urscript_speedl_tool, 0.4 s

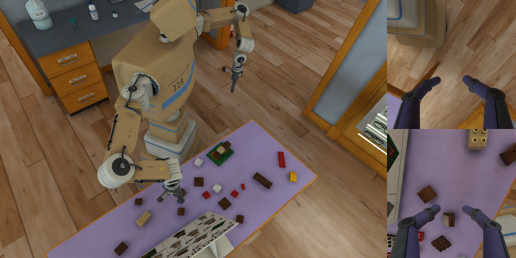R -71 1089 415, 0 100 0, -76 0 65, 43, tips 0 -30 146, 0 30 147. L 269 1054 1109, 0 100 0, 27 0 96, 43, tips 0 31 146, 0 -29 147. Base. Camera 1861, 2 80 60, 100 -2 0

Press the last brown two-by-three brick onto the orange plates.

speedl(in_tool([0.216, 0.018, -0.008, 0.00, 0.00, 0.00]), a=5) # right
rq_move(167) # right
set_thumb([0.000, 0.000, 0.000]) # right
set_index([0.000, 0.000, 0.000]) # right
speedl(in_tool([0.001, 0.000, 0.000, 0.00, 0.00, 0.00]), a=5) # left
rq_move(166) # left
set_thumb([0.000, 0.000, 0.000]) # left
set_index([0.000, 0.000, 0.000]) # left
set_base([0.000, 0.000, 0.002])
